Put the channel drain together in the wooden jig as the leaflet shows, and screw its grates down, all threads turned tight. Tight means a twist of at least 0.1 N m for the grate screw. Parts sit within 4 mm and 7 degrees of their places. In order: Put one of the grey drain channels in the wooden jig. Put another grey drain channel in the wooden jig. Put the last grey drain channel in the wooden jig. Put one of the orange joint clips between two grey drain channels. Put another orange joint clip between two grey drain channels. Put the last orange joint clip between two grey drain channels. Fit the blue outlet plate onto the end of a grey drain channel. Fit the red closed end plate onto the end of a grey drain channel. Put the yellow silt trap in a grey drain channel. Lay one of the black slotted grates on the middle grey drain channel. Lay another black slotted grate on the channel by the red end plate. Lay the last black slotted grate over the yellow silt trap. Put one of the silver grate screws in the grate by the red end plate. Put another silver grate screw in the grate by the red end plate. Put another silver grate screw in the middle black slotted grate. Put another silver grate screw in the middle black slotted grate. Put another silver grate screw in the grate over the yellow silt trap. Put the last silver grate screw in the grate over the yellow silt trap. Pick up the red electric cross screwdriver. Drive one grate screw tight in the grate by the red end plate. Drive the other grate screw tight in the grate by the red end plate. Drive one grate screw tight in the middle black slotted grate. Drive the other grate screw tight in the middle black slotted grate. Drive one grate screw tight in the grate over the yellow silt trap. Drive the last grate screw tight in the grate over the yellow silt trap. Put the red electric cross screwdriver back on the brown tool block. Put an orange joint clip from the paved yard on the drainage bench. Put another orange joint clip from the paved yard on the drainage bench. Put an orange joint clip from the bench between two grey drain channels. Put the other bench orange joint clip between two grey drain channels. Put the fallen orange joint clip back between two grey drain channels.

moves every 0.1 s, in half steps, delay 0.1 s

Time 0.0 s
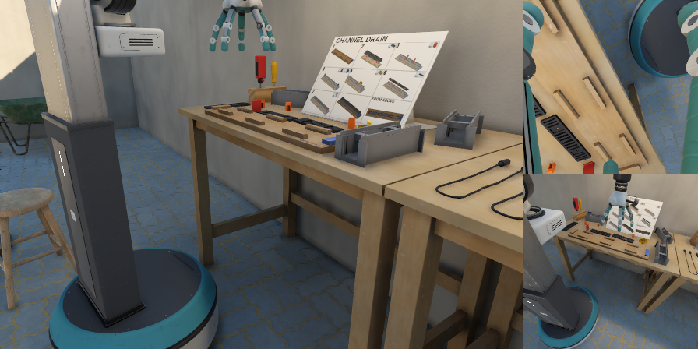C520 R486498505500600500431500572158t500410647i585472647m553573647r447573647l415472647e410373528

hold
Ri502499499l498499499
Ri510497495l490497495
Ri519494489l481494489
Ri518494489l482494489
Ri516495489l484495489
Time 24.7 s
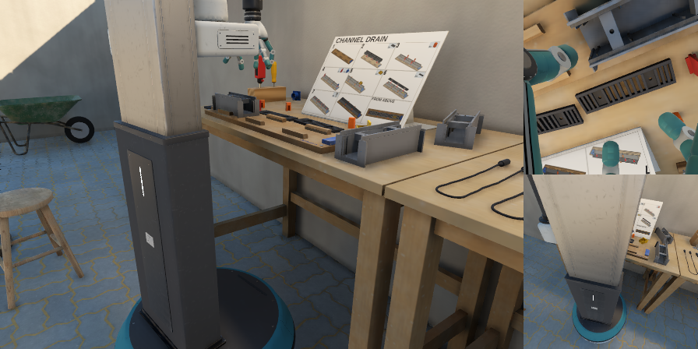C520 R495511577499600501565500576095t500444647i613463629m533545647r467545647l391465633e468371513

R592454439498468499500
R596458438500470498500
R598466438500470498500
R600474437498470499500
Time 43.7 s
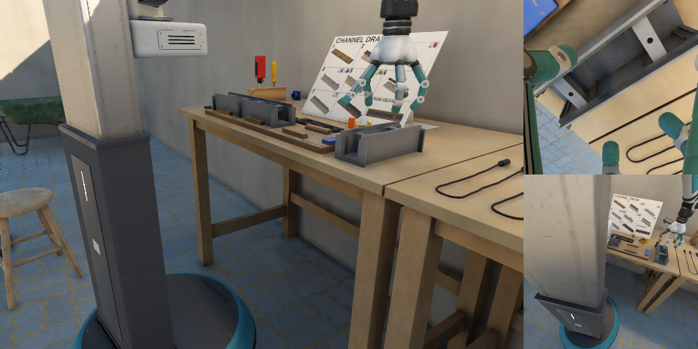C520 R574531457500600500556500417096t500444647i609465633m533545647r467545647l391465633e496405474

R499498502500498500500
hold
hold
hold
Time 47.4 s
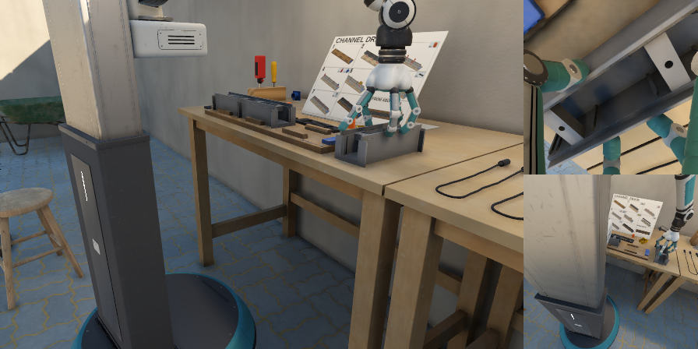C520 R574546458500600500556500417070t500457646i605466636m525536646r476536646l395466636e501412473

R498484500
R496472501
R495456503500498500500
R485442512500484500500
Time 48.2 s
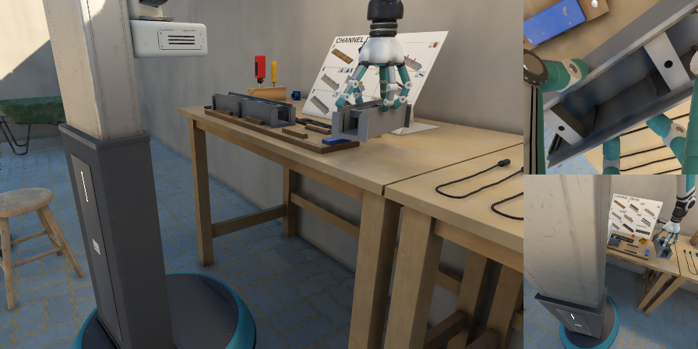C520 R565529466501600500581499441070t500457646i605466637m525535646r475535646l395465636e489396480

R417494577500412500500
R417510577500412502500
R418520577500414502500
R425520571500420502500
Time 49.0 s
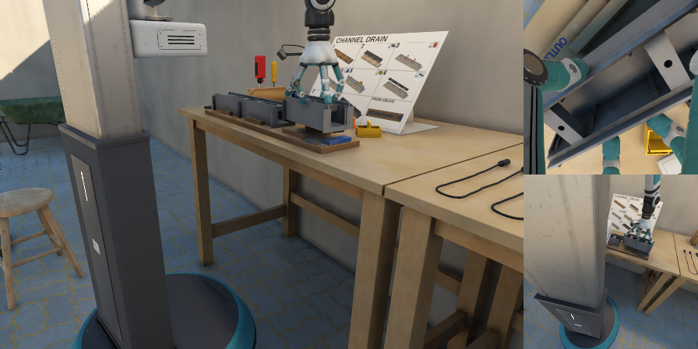C520 R535533496501600499587500550070t500457646i604466637m525535646r475535646l396466637e478386493

R491498506
hold
R500498498502500500500
Rm492482495r508482494
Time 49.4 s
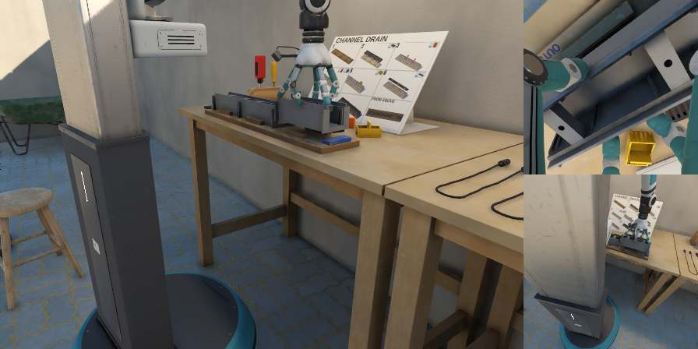C520 R534534498500600500584500555070t500457646i604466637m525535646r475535646l396466637e478386493

R498496499
hold
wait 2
R500498498
Rt500523492m493483495r507482495
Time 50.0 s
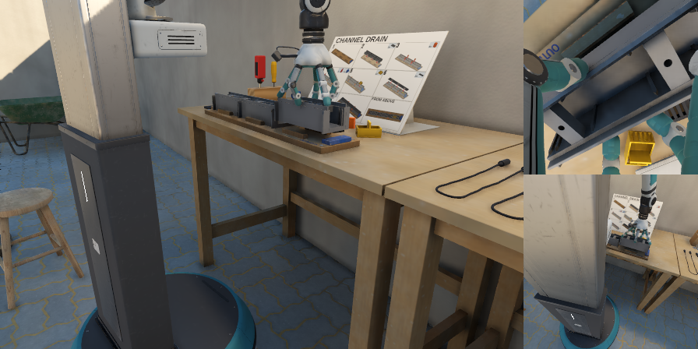C520 R534534498500600500584500555070t500457646i604466637m525535646r475535646l396466637e478386493

hold
R498496499
hold
Rt500522492m493484495r506483495
R496506507498502500500t500521492
R491514515497502503500m494484495
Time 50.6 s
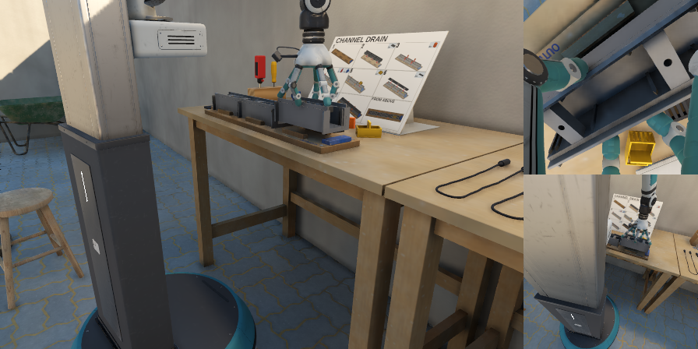C520 R534534498500600500584500555070t500456646i603467637m525534646r475535646l396466637e479386494

R491512513r505484495
R494506508
R495504503
R496504501
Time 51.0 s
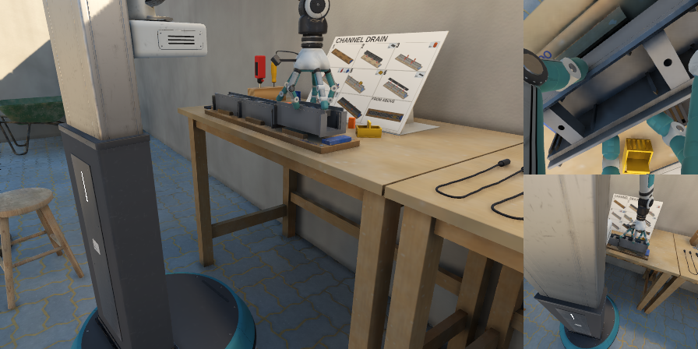C520 R533537501499600499584502554070t500456646i603467638m526534646r475535646l396466637e481388495

R498504499
R498506499
R498506499
R500506498
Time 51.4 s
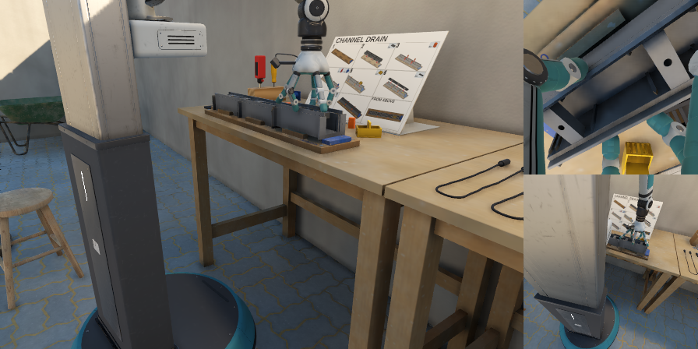C520 R532539501499600499584502554070t500456646i603467638m526534646r475535646l396466637e482389495

R500504498
R498502499
hold
hold
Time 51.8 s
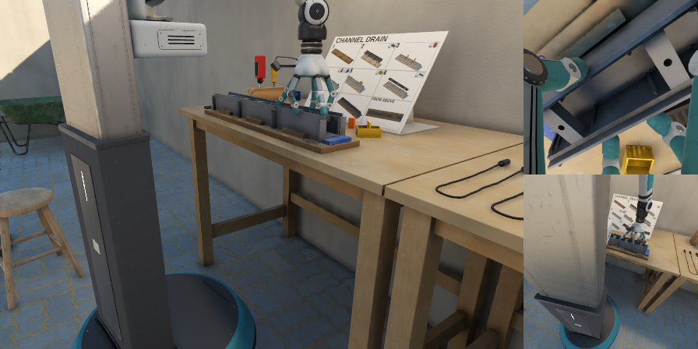C520 R533541501499600499584502554070t500456646i603467638m526534646r475535646l396466637e483390495

R498498500
hold
R498498499
hold
Rt500522492r505483495
hold
Rt500511497i499500501m497492498r502491498l501501501
Rt500500499i501500500m500499500r501500500l499500500
Rt500499500m500501500r500501500
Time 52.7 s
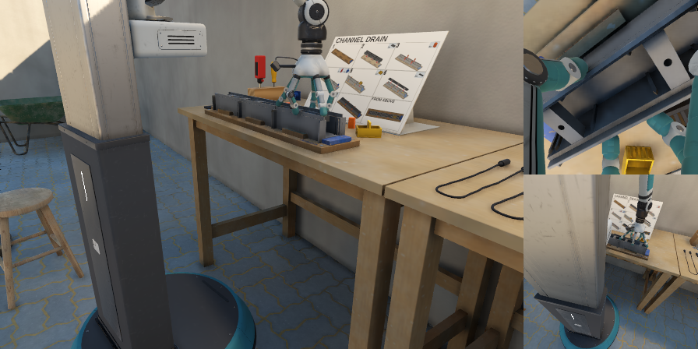C520 R533541501499600499584502554071t500455647i604466637m526535646r475535646l396466637e483390495

R498496499i499500500m501501500r499501500
R498494499t500501500i499500501
R498494499t500499500i498501502m501501500r499501500
R498490500t500496500m503504500r496504500
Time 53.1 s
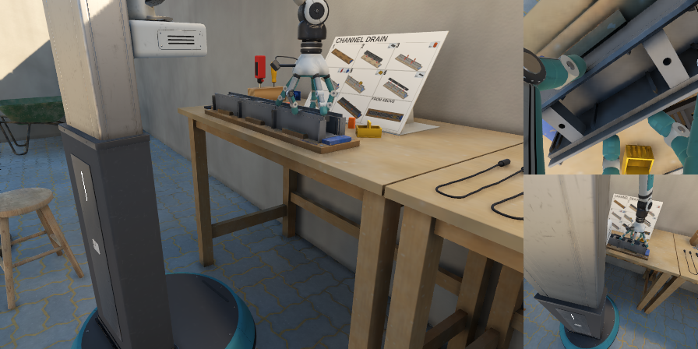C520 R533540501499600499584502554075t500454647i604467637m527536646r474537647l396466637e483389495

R498484500t500491500i504499496m505507500r494508500l495498496
R500480498t500491500i506498495m506508500r494508500
R500474498t500494500i508497493m504506500
R498466499502500500500l496499496
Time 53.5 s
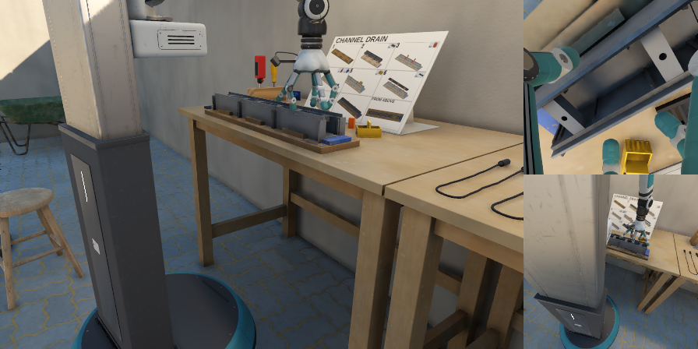C520 R533536501499600499584502554093t500444647i606466635m532544647r468544647l392465634e480387495

R498458499i507497494l496499496
R498460499501500498500i504498497
R498468499i504499496
R500476498
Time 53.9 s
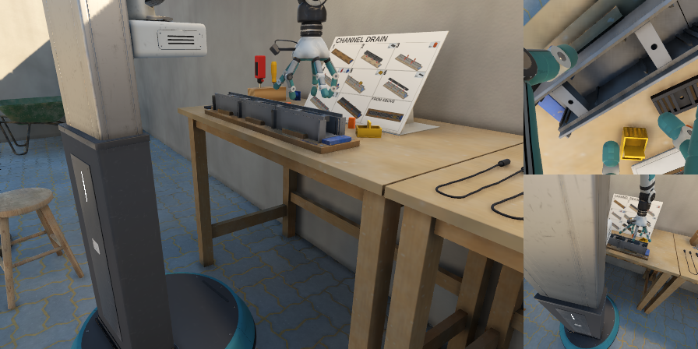C520 R533528501500600500584500554095t500444647i611464631m533545646r468545647l393465634e473383494

R500484500
R500490500i503499497
Ri502499497
hold
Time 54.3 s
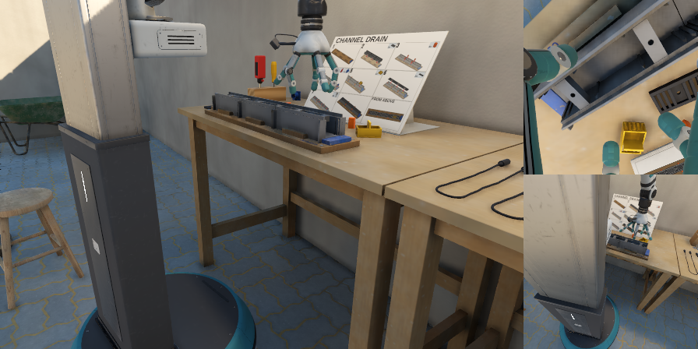C520 R533526501500600500584500554095t500444647i610464632m533545646r468545647l393465634e472382494

Ri504499496
Ri504499496
Rt500498501i503499498m501502501r499502501l497499498
Rt500490502i496501503m506508502r494508502l503501502
Rt500481502i486504510m513518502r487518502l513504508
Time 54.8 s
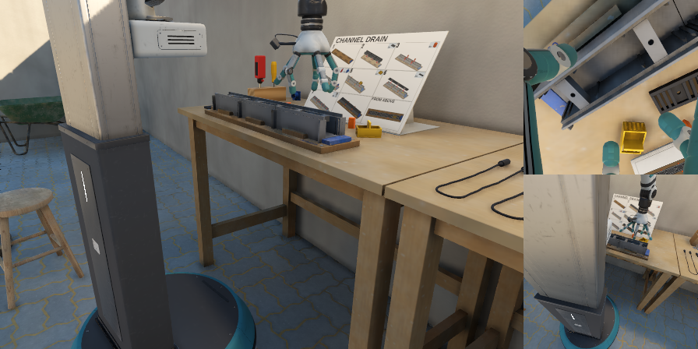C520 R533526501500600500584500554102t500441648i610465632m534548648r466548648l392465634e472382494

Rt500472500i478507514m515520501r483523500l520507512
Ri480506512m514519498r486519498l518506510
Rt500488498m509512497
Rt500493498
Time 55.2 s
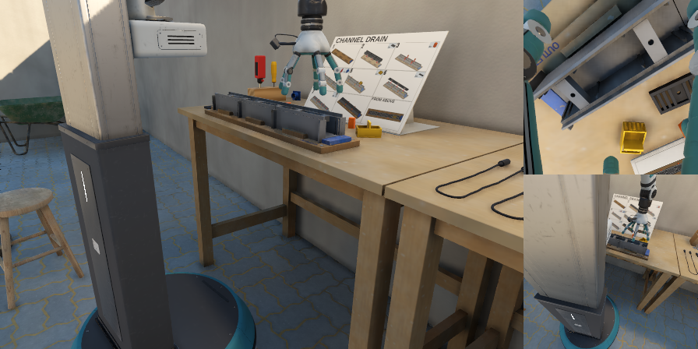C520 R533526501500600500584500554158t500413648i588471646m551570648r449571647l412471646e472382494

Ri497501501r498502499
Rt500498499
R503500503500498500500t500509500i496501500m498497500r501498500l504501500
R511502512500494500500t500513500i494502499m496494500r504494500l507502500
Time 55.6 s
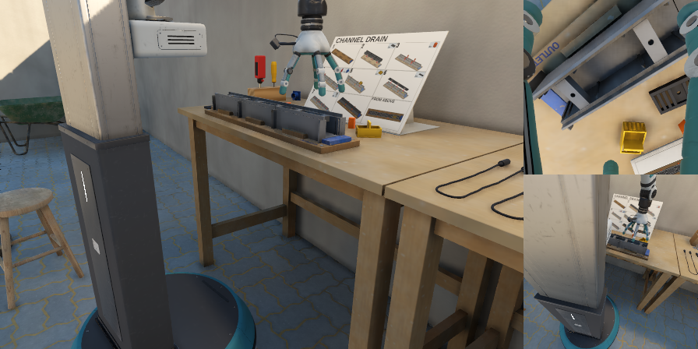C520 R533526501500600500584500555158t500412647i584472647m552572646r448572647l415472647e472382494

R519504518500492500500t500512500i491503499m494492500r506492500l509503500
R521506519500492500500t500508500i491503500m494492500r506492500l510503500
R520506520502492500500t500506500i490503500m494491500r506492500l510503500
R520504520502492500500t500504500i490503500m493491500r506491500l510503500
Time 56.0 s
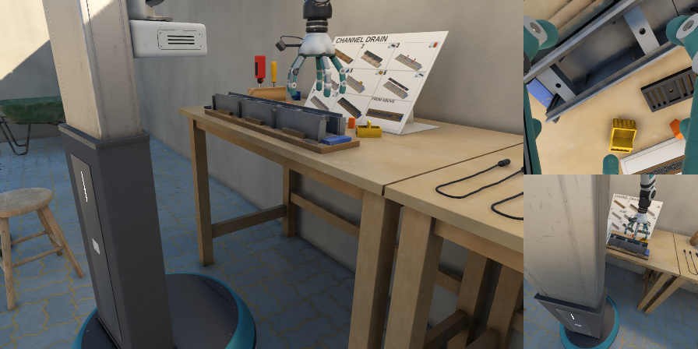C520 R538528505500600500580500560135t500426647i573476647m545561647r455562647l427476647e476385496

R521504519500492500500t500504500i489504500m493491500r506491500l510504500
R521506519500492500500t500505500i490504500m493491500r506492500l511504500
R521506519500492498500t500506500i489504500m493491500r506492500l511504500
R520506520500492500500t500507500i489503500m493491500r506491500l511503500
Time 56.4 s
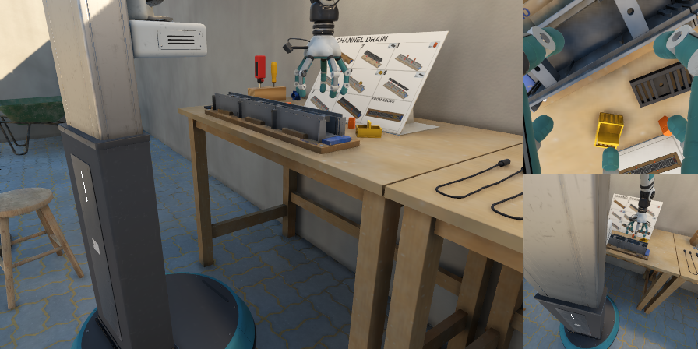C520 R543529510500600500576500565114t500432647i560481647m537550647r462552647l440481647e480387499

R520504520502492500500t500508500i489503500m493491500r507491500l511503500
R519504518502492500500t500508500i489503500m493490500r507491500l511503500
R519504518500492500500t500509500i489504500m493490500r507491500l511504500
R520504520500492498500t500508500i489504500m493490500r507491500l511504500
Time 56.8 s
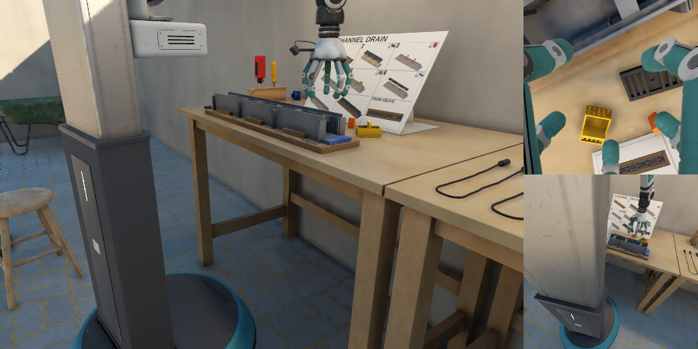C520 R548531514500600500572500569089t500442647i547484647m528539647r470541647l453484647e483390501

R520506520500492498500t500509500i489504500m493490500r507491500l511504500
R521506519500492500500t500510500i488504500m493490500r507490500l511504500
R521506519500492500500t500511500i488504500m493490500r507490500l511504500
R520504520500492500500t500511500i488504500m493490500r507490500l512504500
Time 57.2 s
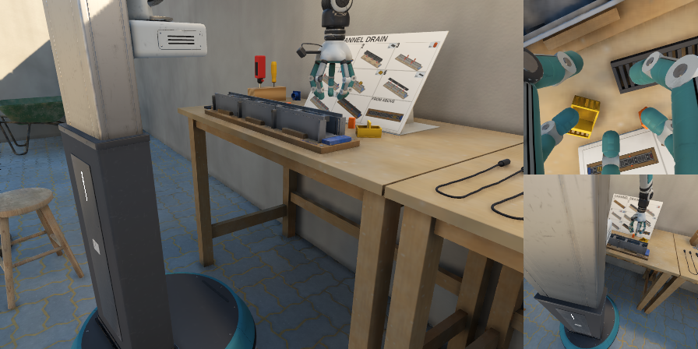C520 R553532519500600500568500574062t500454647i534489647m520528647r478530647l465489647e486394503

R520504520502492500500t500511500i489503500m497495500r507490500l511503500
R521504519502492500500t500511499i494502499m497495499r504495499l506502499
R519506518500492500500t500511499i496501499r503495499l504501499
R520506520500490500500t500511500m498497500
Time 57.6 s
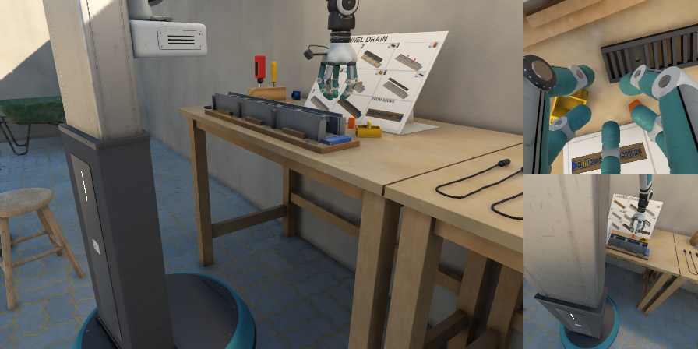C520 R558534523500600500563500578041t500468646i524492646m516521646r484522647l475492647e489397505

R520504520500490498500t500502499i494502498m497496498r504495498l506502498
R520504520500492498500t500507496i485505493m490487493r509487493l515505493
R520504520500492500500t500502500i500500501m500500501r500500501l500500501
R521506519502492500500t500502500i499500500m499499500r501499500l501500500
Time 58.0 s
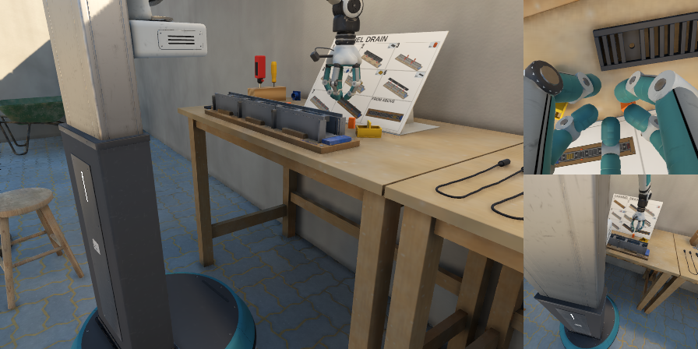C520 R562535528500600500557501582022t500475644i515495643m510513643r490513643l484495643e492401508

R521504519502492500500t500507498i494502497m496494497r504494497l507502497
R519504518500492500500t500499502i505499502m503504502r497504502l496499502
R520504520500492500500t500499502
R520506520500492500500
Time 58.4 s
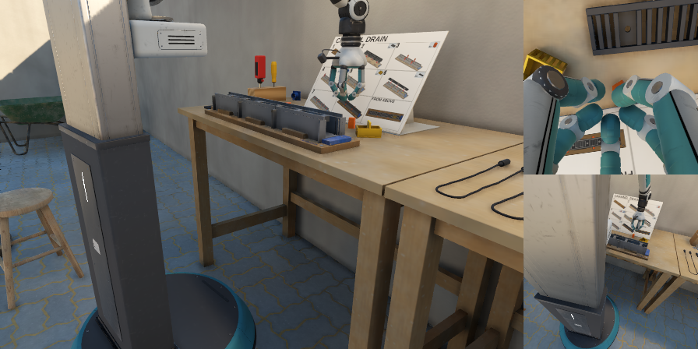C520 R567537533499600500552500585027t500476646i519494645m512516646r488516646l481494645e495406510

R521504519500492498500
R521506519500492498500l498499500
R519504518502492500500r500501500
R517504518502492500500
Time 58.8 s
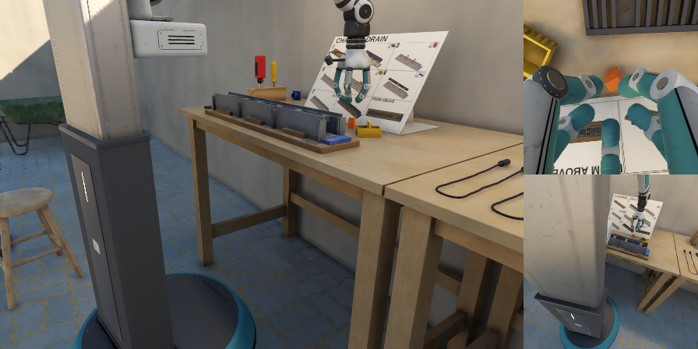C520 R572538537500600500547500589033t500475647i523493647m514520647r486519647l477493646e498410512

R514502513500494500500
hold
hold
hold
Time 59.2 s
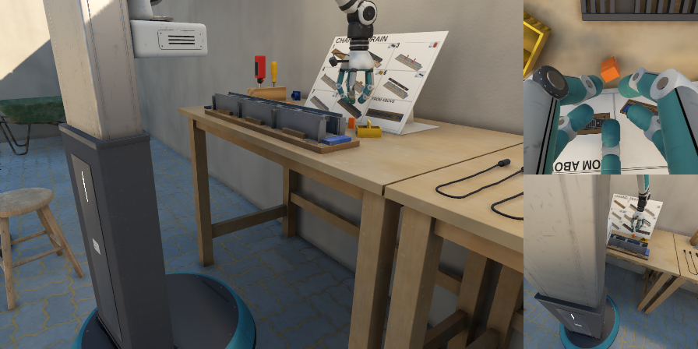C520 R575539539500600500544500590033t500475647i523493647m515520647r486520647l477492646e499412513

R498518500500508500500
R500538500500516500500
R500550500500516498500
R500550500501514498500
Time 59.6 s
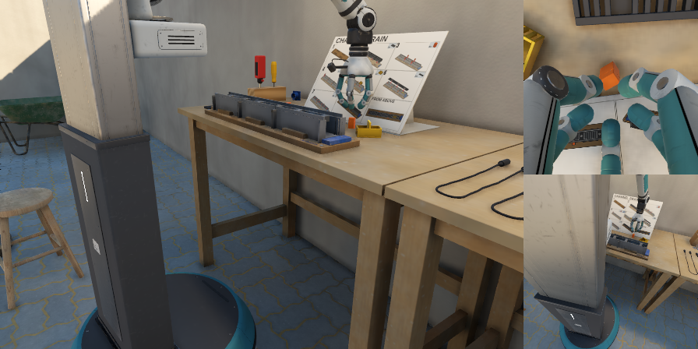C520 R575546539500600500552500586033t500475647i523493647m515520647r486520647l477492646e501417514

R498544500
R500532498500502500500
R500516498
R498504499
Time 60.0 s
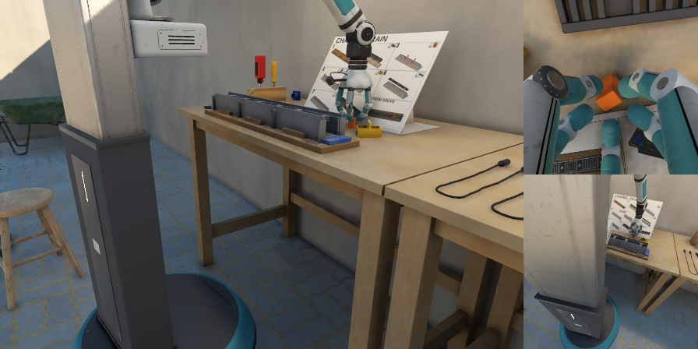C520 R575554539500600500555500584033t500475647i523493647m515520647r486520647l477492646e504422515

hold
hold
Rt500505500i495501500l505502500
hold
Ri495502500l505502500
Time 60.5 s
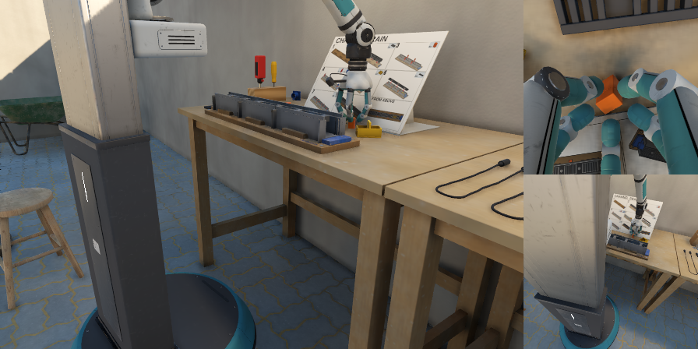C520 R575554539500600500555500584031t500479647i520493647m515520647r486520647l480494647e504422515

Rt500501500i495502500l505502500
Ri495502500l505502500
Ri495502500l505502500
Ri494501500l506501500
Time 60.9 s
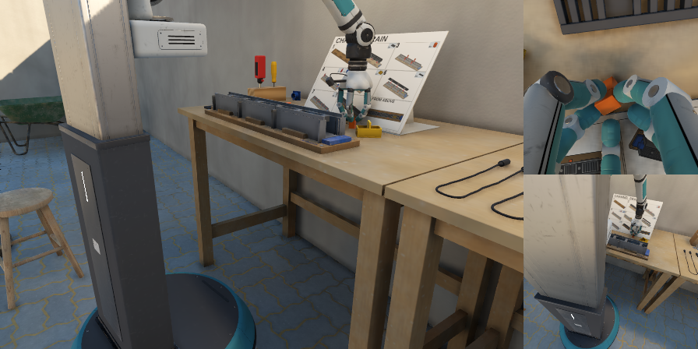C520 R575554539500600500555500584030t500480647i516495648m515520647r486520647l483495647e504422515

hold
Ri494500500l506499500
Ri492500498l507499499
Rl508499498
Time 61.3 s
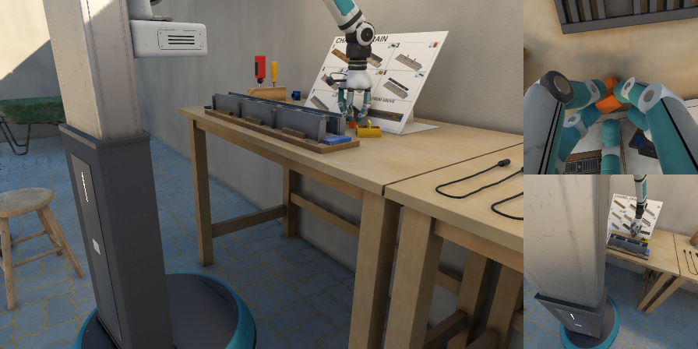C520 R575554539500600500555500584030t500480647i516495650m515520647r486520647l484495650e504422515

hold
hold
R498496499
R498492499
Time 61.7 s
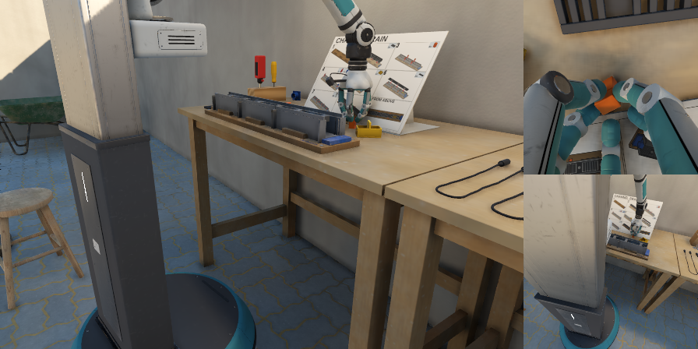C520 R575553539500600500555500584030t500480647i515495650m515520647r486520647l484494650e503421515

R500488500
R498482500
R496470499
R491454496500502500500
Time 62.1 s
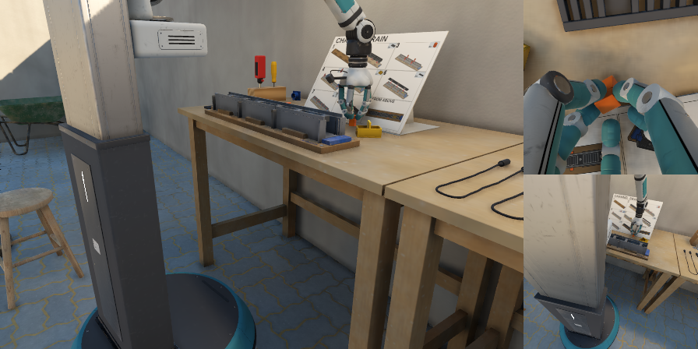C520 R575551539500600500555500584030t500480647i516495650m515520647r486520647l484494650e503420515

R472436489500504500500
R450426482500506500500
R431426474500508500500
R418432471500510500500
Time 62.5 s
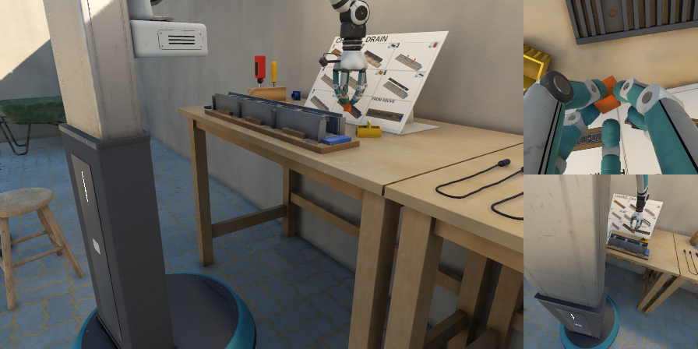C520 R565535536501600500559499581030t500480647i516495650m515520647r486520647l484494650e493403511

R412438469500512502500
R409442468500512502500
R407448466499514502500
R403454467499516502500
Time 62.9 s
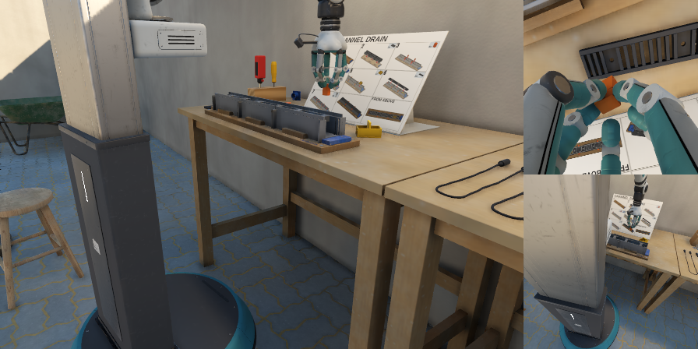C520 R545522529501600500566499575030t500480647i516495650m515520647r486520647l484494650e477387506

R401462468500518500500
R398474466500520500500
R396494465500522502500
R398516466499522502500
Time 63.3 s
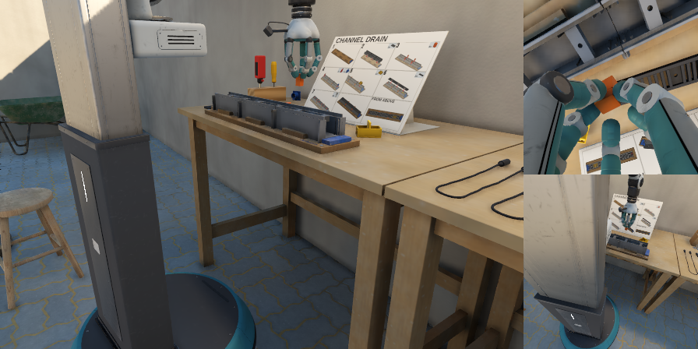C520 R522517522501600501577499564030t500480647i516495650m515520647r486520647l484494650e460377500

R417538474499520502500
R439552480500514502500
R468550488500508502500
R488540495
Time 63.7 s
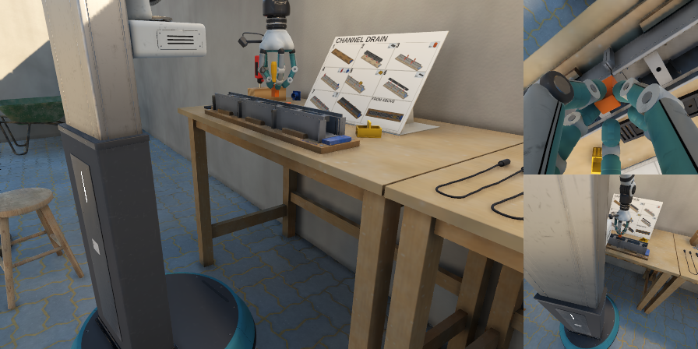C520 R508527518500600500584500555030t500480647i516495650m515520647r486520647l484494650e460377500

R498520499500500500500
hold
R500498498
hold
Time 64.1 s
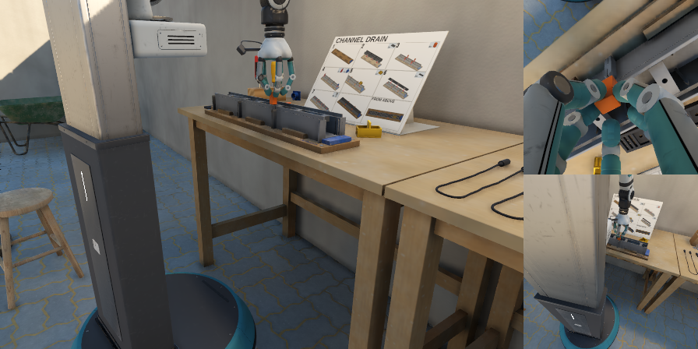C520 R508530518500600500584500555030t500480647i516495650m515520647r486520647l484494650e462378501

hold
hold
R500500498
R501500498
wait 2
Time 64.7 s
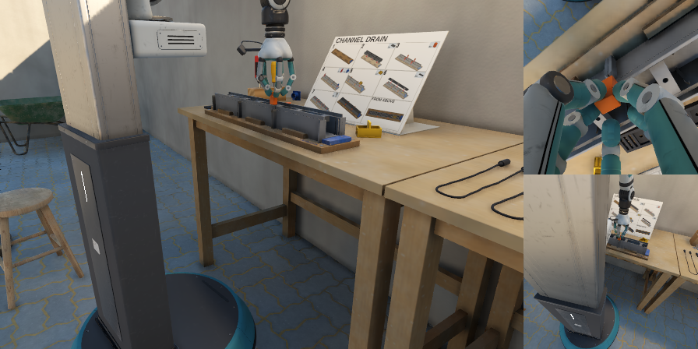C520 R509530518500600500584500555030t500480647i516495650m515520647r486520647l484494650e462378501

hold
R496510499501496498500
R494518500501492496500
R496518499
R498512499500498498500
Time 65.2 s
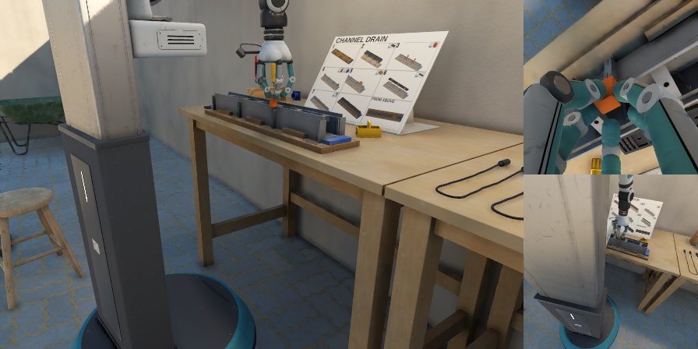C520 R508533518502600500582498558030t500480647i516495650m515520647r486520647l484494650e464379502

R498510499
R498510499
R502508500
R504504499
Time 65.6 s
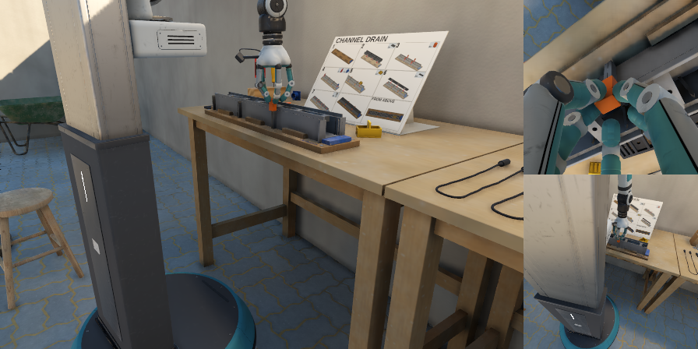C520 R508535518502600500581498558030t500480647i516495650m515520647r486520647l484494650e467380503

R502506500
R500508500
R500510500
R500510498
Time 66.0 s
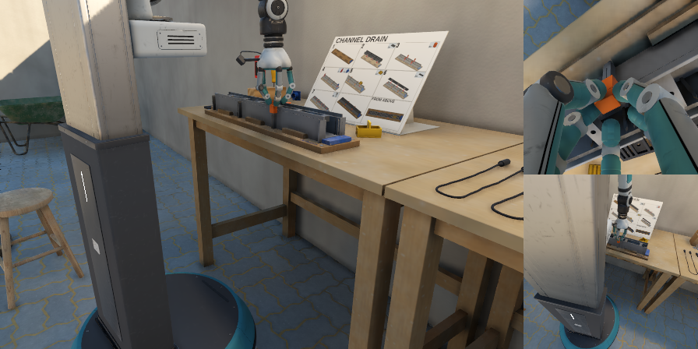C520 R508537518502600500581498558030t500480647i516495650m515520647r486520647l484494650e468381504

R500510498
R500508498
R500506498
hold
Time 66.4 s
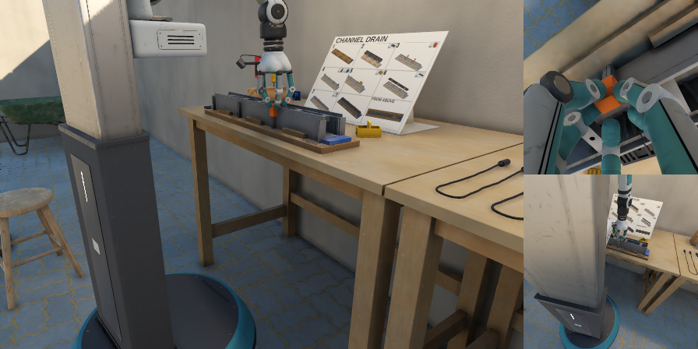C520 R508539518502600500581498558030t500480647i516495650m515520647r486520647l484494650e470382505

R500500498
hold
hold
Ri505498500l495498500
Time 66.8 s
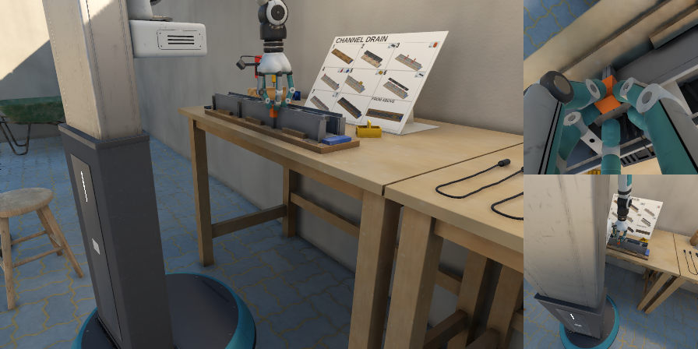C520 R508540518502600500581498558030t500480647i516495650m515520647r486520647l484494650e471383505

hold
Ri505498500l494499500
Ri505498500l496500500
Ri505498500l496500499
